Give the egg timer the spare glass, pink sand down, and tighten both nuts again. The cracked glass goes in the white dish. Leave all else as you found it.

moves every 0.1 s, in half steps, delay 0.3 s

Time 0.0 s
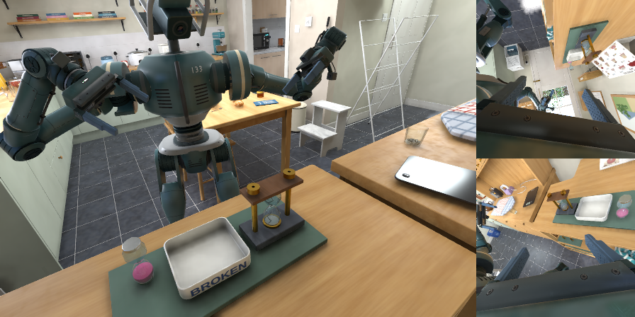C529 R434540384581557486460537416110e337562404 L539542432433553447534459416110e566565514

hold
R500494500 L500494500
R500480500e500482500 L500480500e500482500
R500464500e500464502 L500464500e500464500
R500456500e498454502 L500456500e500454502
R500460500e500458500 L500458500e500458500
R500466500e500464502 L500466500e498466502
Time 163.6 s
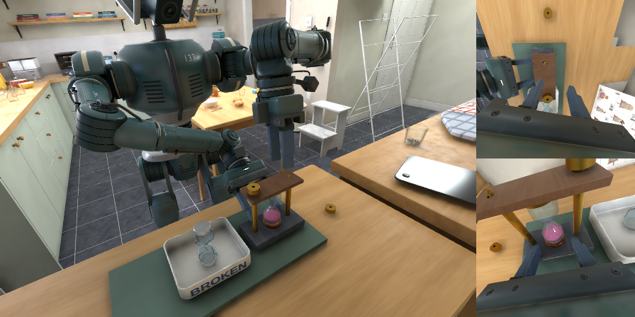C529 R510598355541555427413501451061e427539360 L523560352507597475542474413046e557517433

L575584532506422525500
L556604526514420523500e509536515
L536616522522420522500e499536492
L523610516526428519500e489536473
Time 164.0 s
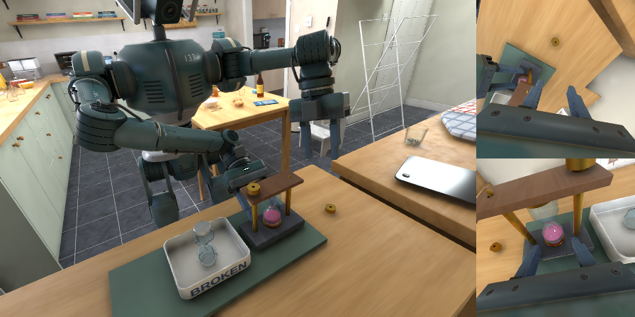C529 R510598355541555427413501451061e427539360 L544568361508596472585479452046e565524447

L513594513529438515500e483532464
L507566509521458510500
L504544504512480505500
L502526500506494501500
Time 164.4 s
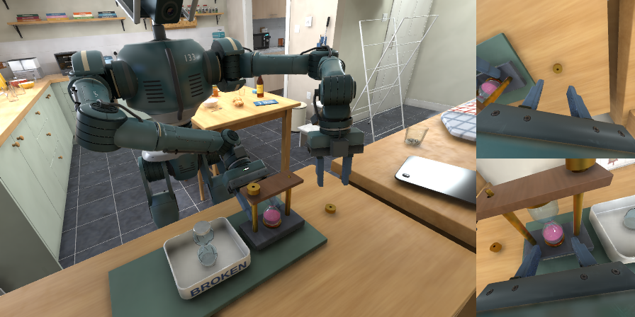C529 R510598355541555427413501451061e428539360 L551589365503599489600496498046e564530444

L500512498
hold
hold
hold
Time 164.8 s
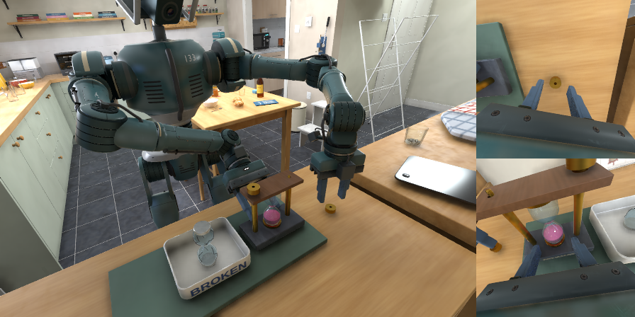C529 R510598355541555427413501451061e427539360 L552600366500600500598500518046e562534440

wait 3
L502518496
L503534494500500500492
L501540494
L500534496
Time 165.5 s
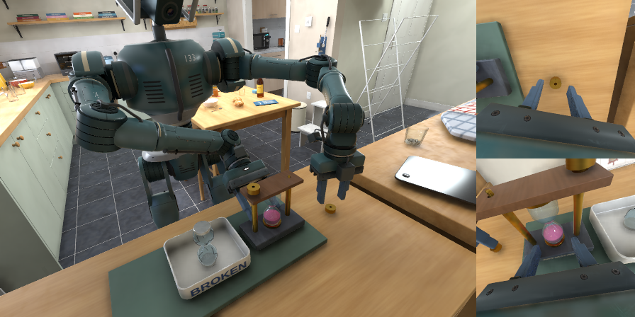C529 R510598355541555427413501451061e427539360 L551600366500600500598500518046e562534440

L500522498
hold
hold
L502500498500500500484
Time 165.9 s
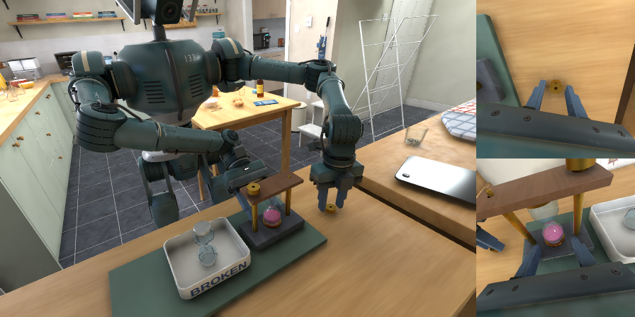C529 R510598355541555427413501451061e427539360 L552607366500600500598500518038e561538438

hold
hold
L500502500
hold
